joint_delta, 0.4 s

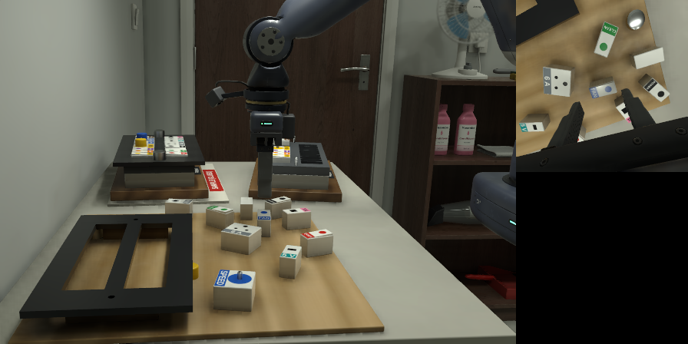R joints 0 47 78 0 56 6, 563 4 91, 0 0 -100, -10 -100 0, 56. Torso joints 504. Base. Camera 664 823 308, -11 -97 -23, -99 10 2

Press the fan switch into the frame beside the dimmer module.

R502502502502495496500 B500500500
